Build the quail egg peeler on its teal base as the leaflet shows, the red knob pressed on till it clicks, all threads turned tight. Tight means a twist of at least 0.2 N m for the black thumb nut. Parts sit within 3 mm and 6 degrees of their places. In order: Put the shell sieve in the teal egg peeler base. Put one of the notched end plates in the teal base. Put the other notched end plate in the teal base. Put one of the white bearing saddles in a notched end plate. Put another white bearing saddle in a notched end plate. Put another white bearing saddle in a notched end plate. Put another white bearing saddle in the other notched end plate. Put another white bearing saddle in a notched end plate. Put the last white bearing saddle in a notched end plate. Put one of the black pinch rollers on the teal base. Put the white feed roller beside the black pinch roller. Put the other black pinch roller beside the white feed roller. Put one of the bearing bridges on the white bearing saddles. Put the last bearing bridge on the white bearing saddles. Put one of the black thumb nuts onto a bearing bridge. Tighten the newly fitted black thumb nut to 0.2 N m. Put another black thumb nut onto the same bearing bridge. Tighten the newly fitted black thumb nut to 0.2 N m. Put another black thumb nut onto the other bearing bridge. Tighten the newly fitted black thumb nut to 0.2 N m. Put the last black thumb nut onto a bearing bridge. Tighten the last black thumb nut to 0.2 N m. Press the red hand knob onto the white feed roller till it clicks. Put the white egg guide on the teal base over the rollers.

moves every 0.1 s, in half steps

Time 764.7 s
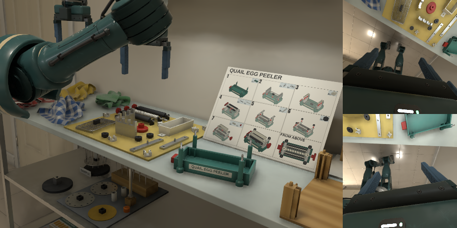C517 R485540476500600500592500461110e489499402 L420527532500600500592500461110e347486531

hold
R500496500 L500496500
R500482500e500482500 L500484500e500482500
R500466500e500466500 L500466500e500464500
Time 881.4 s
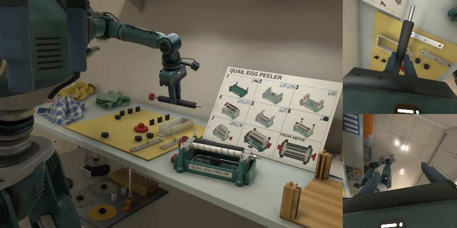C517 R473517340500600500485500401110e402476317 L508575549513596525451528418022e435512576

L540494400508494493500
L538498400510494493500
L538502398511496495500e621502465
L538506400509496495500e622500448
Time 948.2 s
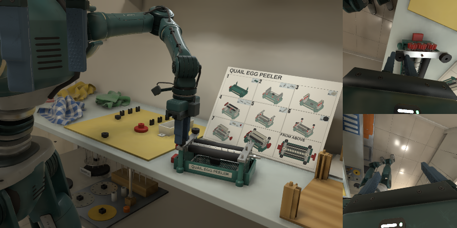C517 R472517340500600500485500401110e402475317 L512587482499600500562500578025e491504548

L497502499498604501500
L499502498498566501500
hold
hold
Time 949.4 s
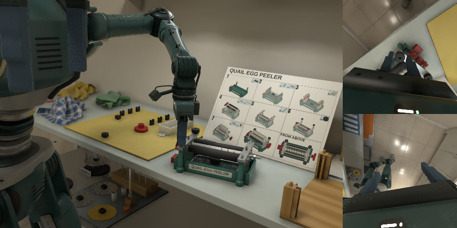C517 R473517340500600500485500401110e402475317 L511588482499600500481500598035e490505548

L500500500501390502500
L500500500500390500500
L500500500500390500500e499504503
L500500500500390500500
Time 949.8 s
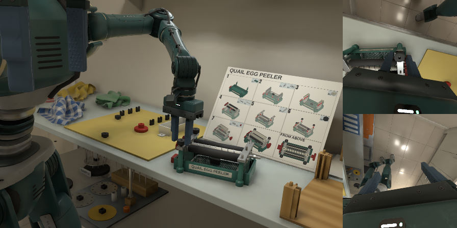C517 R473517340500600500485500401110e402475317 L511587482499600500415500552035e490506548

L500500500501390502500
L500500500501390502500e500500500
L502500499500390500500
L500500500502390499500
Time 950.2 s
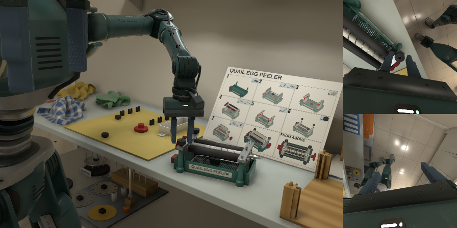C517 R473517340500600500485500401110e402475317 L512588482499600500404499473035e490506548

L498500501501390502500e499504503
L500500500500390500500
L500500500500388500500
L500500500500390500500e499502503
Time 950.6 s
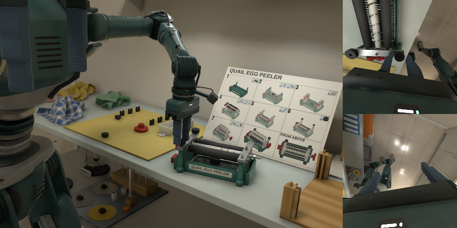C517 R473517340500600500485500401110e402475317 L511587482499600500455499411035e490508549

Re501506497 L500500500501390502500
L500502500501388502500e501502497
L500502500500390500500
L500498500500392500500
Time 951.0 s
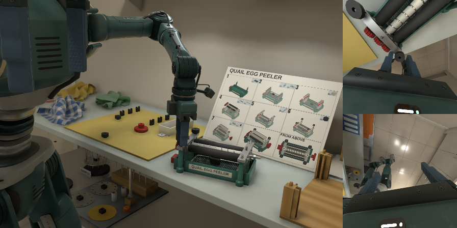C517 R473517340500600500485500401110e402476317 L511588482499600500535500406035e490508549

L498500501500390500500e499502503
L500500500500388500500
L499500498501390502500
L500500500501390502500e499506498
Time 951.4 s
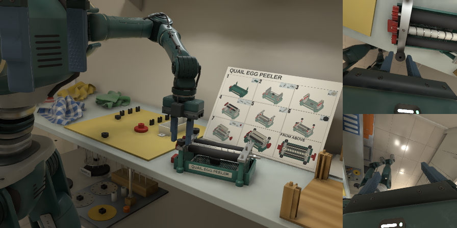C517 R473517340500600500485500401110e402475317 L511587482499600500593501462035e490510549

L502500499500398500500
L500498500500436500500
hold
hold
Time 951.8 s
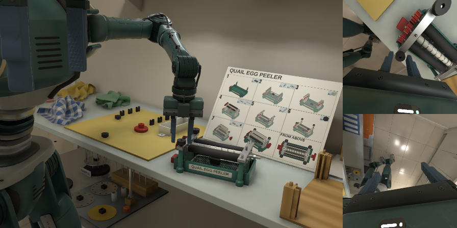C517 R473517340500600500485500401110e402476317 L511587482499600500600501500035e489510550

L500500500500500500500
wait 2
L500500500500546500465
L500500500500592500500e503494495
L500500500499610498500
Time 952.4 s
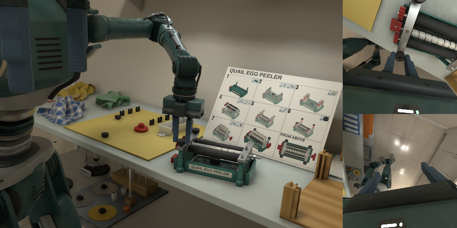C517 R473517340500600500485500401110e402476317 L512587482499600500591501458024e489510549

L498500501499610498500e500492500
L500500500500610500500
L500500500500610500500
L500500500500610500500e501496497
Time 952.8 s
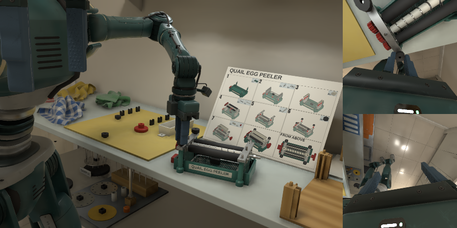C517 R473517340500600500485500401110e402476317 L511587482499600500531500405024e490509549

L500500500500610500500
L500500500498610501500e501492497
L499500498498610501500
L499500498499610498500
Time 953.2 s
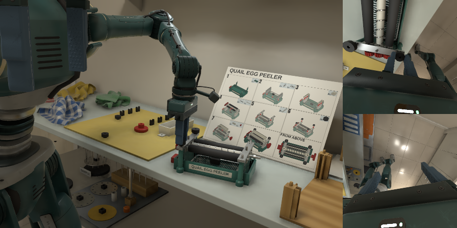C517 R473517340500600500485500401110e402476317 L511587482499600500451500413024e490507549

L499500498497612499500
L499500498498610501500e500494500
L499498498498610501500
L499498498498610501500
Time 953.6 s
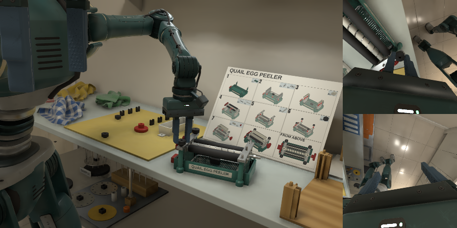C517 R473517340500600500485500401110e402476317 L512587482499600500403499477024e490507549

L499498498498612501500e501494497
L499498498498610501500
L499498498498610501500
L497498499498610501500e499494503
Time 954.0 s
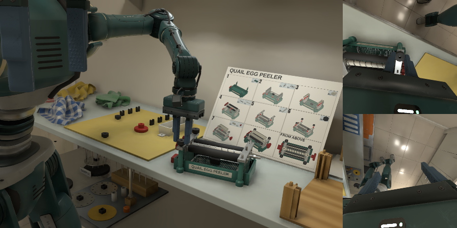C517 R473517340500600500485500401110e402476317 L512587482499600500417499556024e490506548

L497498499498612501500
L497498499498610501500
L497498499498612501500e499494503
L497498499498610501500
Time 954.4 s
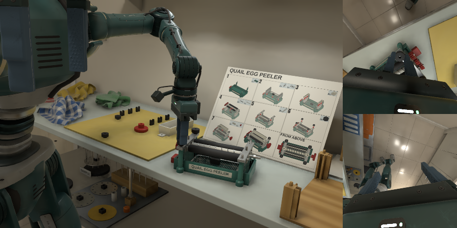C517 R473517340500600500485500401110e402476317 L512587482499600500485500599024e491505548

L497498499498610501500
L497498499498610501500e499494503
L497498499498612501500
L497498499498610501500
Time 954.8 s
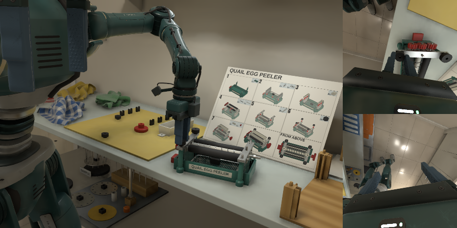C517 R473517340500600500485500401110e402476317 L512587482499600500563500578024e491504547

L497498499498602501500
L498498501498564501500e498494501
L498498501498524501500
hold
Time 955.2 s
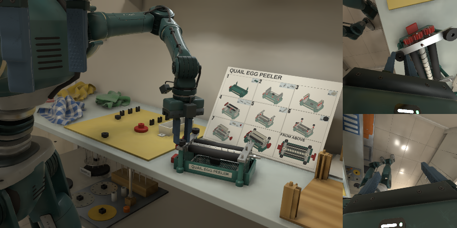C517 R473517340500600500485500401110e402476317 L512588482499600500588501548024e491504547

hold
L498498501500454500511
L498498501500408500500
L500498500500390500500e497502505
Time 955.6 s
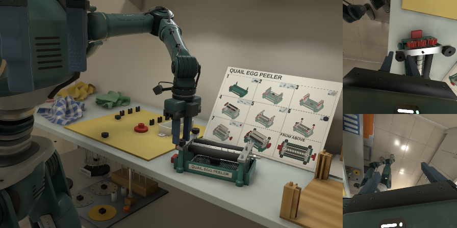C517 R472517340500600500485500401110e402476317 L511587482499600500559500581035e490504548

L500500500500390500500
L500500500501390502500
L500500500501390502500e501500497
L500500500500390500500
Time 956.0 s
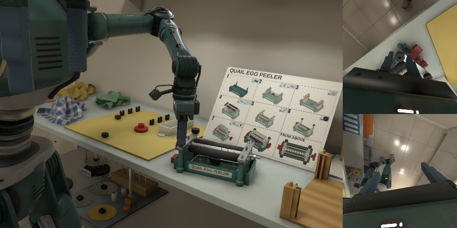C517 R473517340500600500485500401110e402476317 L511587482499600500481500598035e490505548

L502500499500388500500
L500502500500390500500e500504500
L500500500503390501500
L500500500501390502500
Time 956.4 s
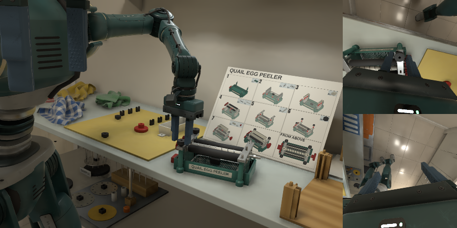C517 R473517340500600500485500401110e402476317 L511587481499600500415499553035e490506548

L500500500500388500500e497502505
L500500500500388500500
L500500500501390502500
L500500500501390502500e499502503
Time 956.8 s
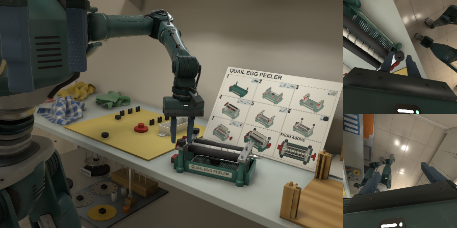C517 R473517340500600500485500401110e402476317 L511587482499600499404499473035e490507549

L500500500502390499500
L500500500502390499500
L500500500500390500500e499502503
L500500500500390500500
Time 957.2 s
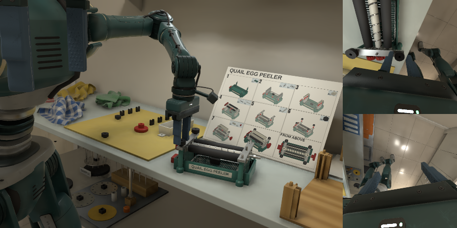C517 R473517340500600500485500401110e402476317 L511587482499600500455500411035e490508549

L500500500501390502500
L500500500501388502500e500502500
L500500500500390500500
L500500500500390500500
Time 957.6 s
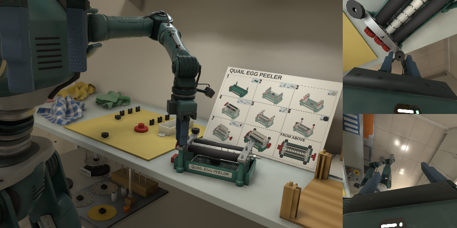C517 R473517340500600500485500401110e402476317 L511587482499600500535500406035e490508549

L500500500500390500500e497502505
L500500500500390500500
L500500500500390500500
L500500500501390502500e499502503
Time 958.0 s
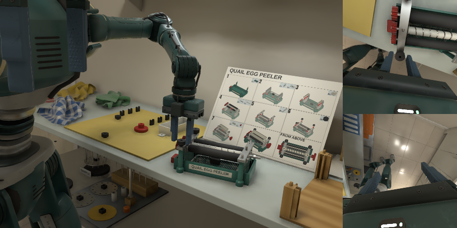C517 R473517340500600500485500401110e402476317 L511587482499600500592501462035e489510550

L500500500501396502500
L500500500500434500500
L500502500
L500502500500496500500
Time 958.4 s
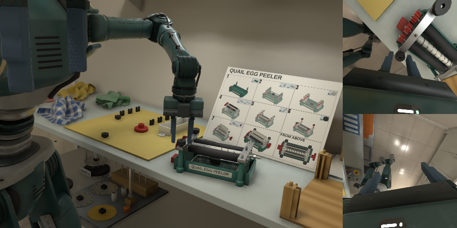C517 R473517340500600500485500401110e402476317 L511587482499600499600501500035e489510550

hold
L500500500
hold
L500500500500508500465
L500500500500546500500
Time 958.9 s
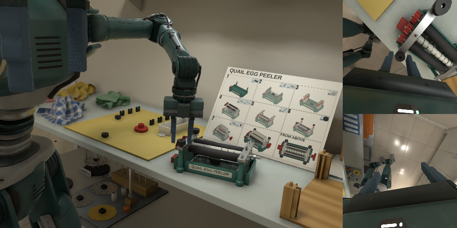C517 R473517340500600500485500401110e402476317 L511588482499600500600501499032e489510550

L500500500499588498500e500492500
L497500499499606498500
L500500500500610500500
L500498500500612500500e503494495
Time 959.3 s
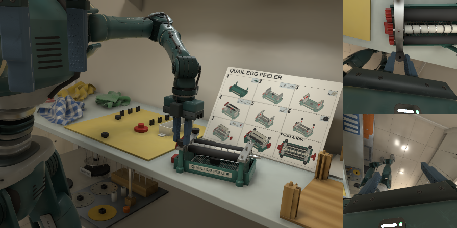C517 R473517340500600500485500401110e402476317 L512588482499600500574501433024e490509549

L500498500500610500500
L500498500500610500500
L499498498499610498500e501496497
L499498498497612499500
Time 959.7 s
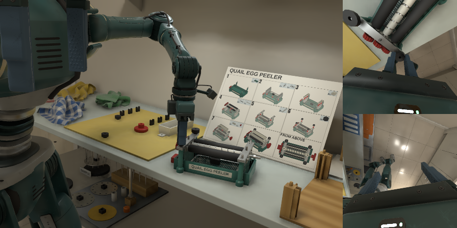C517 R473517340500600500485500401110e402476317 L512588482499600500501500400024e490508549

L499498498498610501500e501492497
L499498498498612501500
L499498498498612501500
L499498498498610501500e500494500
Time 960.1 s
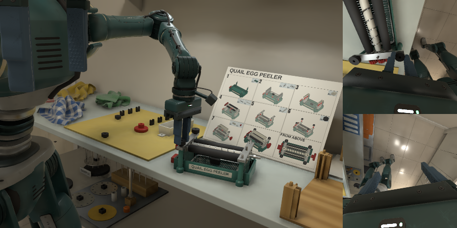C517 R473517340500600500485500401110e402476317 L512588482499600500426499432024e490508549

L499498498498610501500
L499498498498610501500
L499498498498610501500e500494500
L499498498498610501500
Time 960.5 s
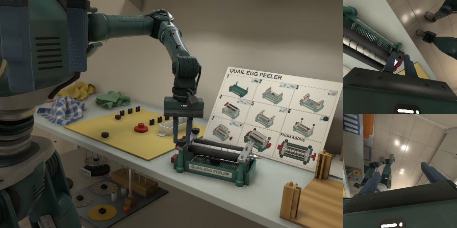C517 R473517340500600500485500401110e402476317 L512588482499600500400499508024e490506548

L497498499498610501500
L497498499498610501500e499494503
L497498499498610501500
L497498499498610501500
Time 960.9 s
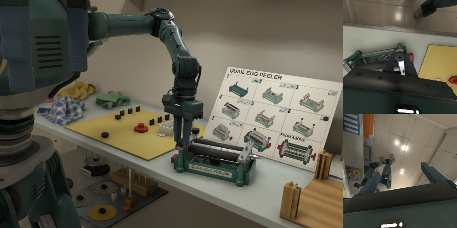C517 R473517340500600500485500401110e402476317 L512588482499600500438499579024e491505548

L497498499498612501500e499496498
L497498499498610501500
L497498499498610501500
L497498499498610501500e501494497
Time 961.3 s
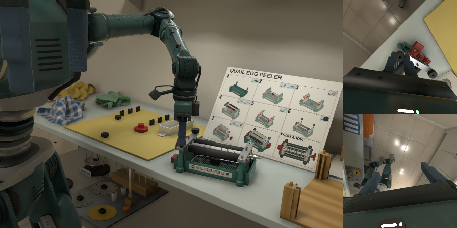C517 R473517340500600500485500401110e402476317 L512588482499600501516500599024e491505548

L497498499498612501500
L497498499498612501500
L497498499498602501500
L497498499498564501500e499492503
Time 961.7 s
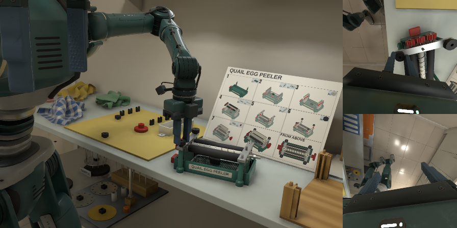C517 R473517340500600500485500401110e402476317 L512588482499600501582500557024e491504547

L497498499498524501500
hold
hold
L498498501498454501511
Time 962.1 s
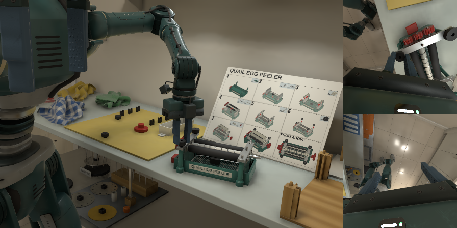C517 R473517340500600500485500401110e402476317 L512588482499600500588500548024e491503547

L498498501498408501500
L498498501501390502500
L500500500501390502500e500500500
L502502499500388500500
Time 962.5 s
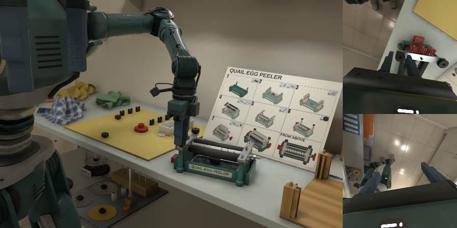C517 R473517340500600500485500401110e402476317 L511587482499600500533501595035e491505548

L500500500500388500500
L498500501501390502500e500502500
L500500500501392502500
L502500499502392499500
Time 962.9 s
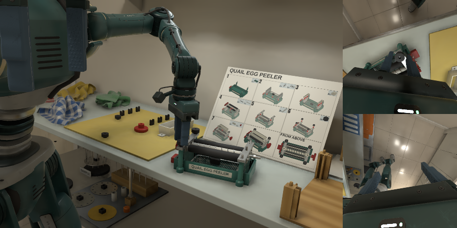C517 R472517340500600500485500401110e402476317 L511587481499600500452500588035e490505548

L500500500502390499500e501502497
L500500500500388500500
L500500500500388500500
L501500502501390502500e500502500
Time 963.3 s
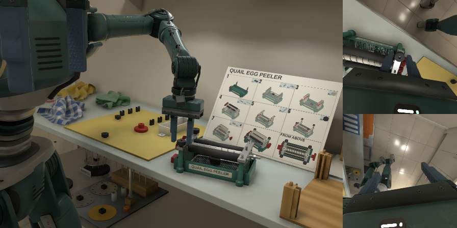C517 R472517340500600500485500401110e402476317 L511588481499600500403499525035e490506548

L500500500501390502500
L500500500500390500500
L498500501500390500500e498506501
L500500500500390500500
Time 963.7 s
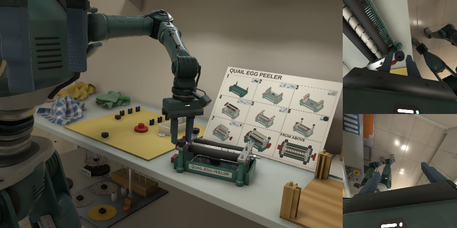C517 R473517340500600500485500401110e402476317 L511588482499600500416499445035e490507549

L502500499500390500500
L500500500501390502500e500502500
L500500500501390502500
L500500500500390500500
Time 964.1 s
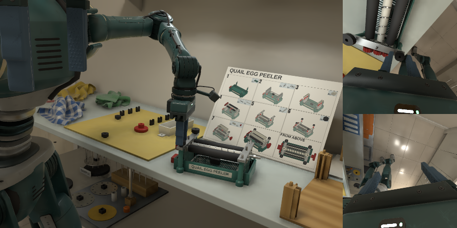C517 R473517340500600500485500401110e402476317 L511587482499600500483500401035e490508549

L500500500500390500500e499502503
L500500500500390500500
L500500500500390500500
L498500501501388502500e499504498
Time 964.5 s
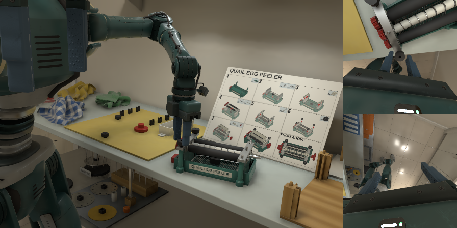C517 R473517340500600500485500401110e402476317 L511588482499600500562500421035e489509549

L500500500501390502500
L500500500500390500500
L500500500500398500500e500500500
L500500500500436500500
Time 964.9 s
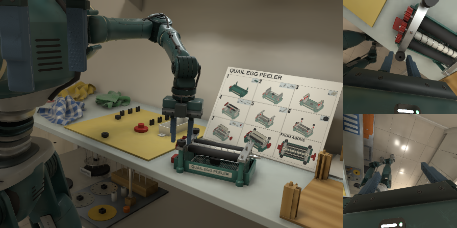C517 R472517340500600500485500401110e402476317 L511587482499600499599501489035e489510550

L500502500
hold
L500500500500500500500
hold
hold
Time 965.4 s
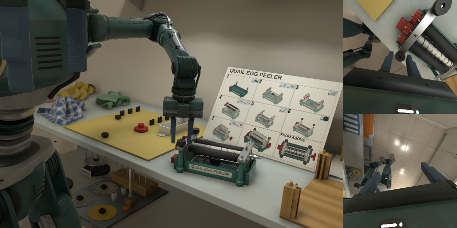C517 R473517340500600500485500401110e402476317 L511588482499600500600501500035e489510549

L500500500500546500465
L500500500500592500500
L500500500500610500500
L500500500500610500500e503494495
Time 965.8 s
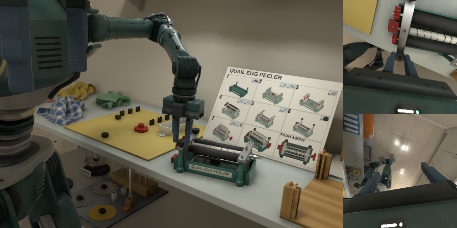C517 R473517340500600500485500401110e402476317 L512588482499600500586501449025e489510549

L500500500500612500500
L500500500500612500500e502490499
L500500500500610500500
L500500500500610500500
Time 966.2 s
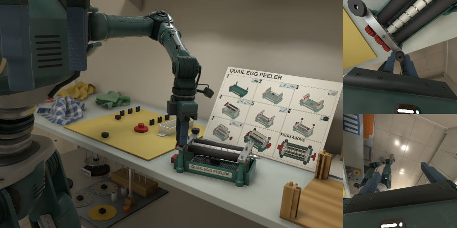C517 R473517340500600500485500401110e402475317 L511588482499600500520500402025e490508549

L500500500500610500500
L499500498498610501500e501490497
L499500498498610501500
L499500498497610499500
